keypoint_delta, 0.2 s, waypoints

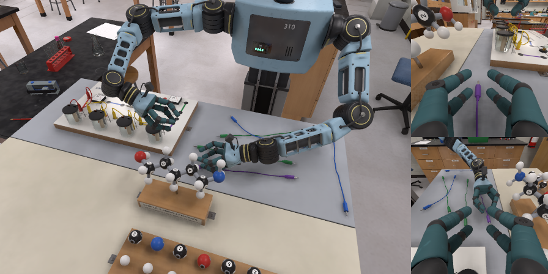R -105 565 647, 85 47 -26, -29 0 -96, 24, tips 19 -20 131, 19 20 131, -19 20 131, -19 -20 131. L 3 679 582, -94 31 12, 12 0 99, 24, tips 19 20 131, 19 -20 131, -19 -20 132, -19 20 131. Base. Camera 1585, 1 70 71, 100 -2 0

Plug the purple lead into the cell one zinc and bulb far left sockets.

R500500500m500500500r500500500 L499508499498499491500499509t500495500i500505500m500505500r500495500 B500500500
